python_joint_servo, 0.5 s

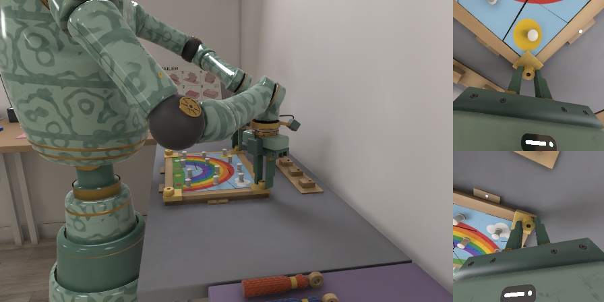R joints 39 27 -52 95 83 -120 56, 433 -163 42, -1 -1 -100, 54 -84 0, 25. L joints 71 35 -97 96 92 -85 -59, 430 158 43, -1 -1 -100, -50 87 0, 24. Torso joints 372. Base. Camera 224 -917 357, 15 95 -29, 99 -16 -1
right.servo_j([0.673, 0.473, -0.902, 1.665, 1.448, -2.088, 0.979])
right.gripper.move(0.025)
left.servo_j([1.231, 0.609, -1.700, 1.676, 1.597, -1.476, -1.035])
left.gripper.move(0.024)
torso.move(0.372)
base.move(0.000, 0.000, 0.000)

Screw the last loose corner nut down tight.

right.servo_j([0.628, 0.438, -0.832, 1.665, 1.426, -2.150, 2.095])
right.gripper.move(0.000)
left.servo_j([1.217, 0.613, -1.683, 1.679, 1.586, -1.483, -2.166])
left.gripper.move(0.000)
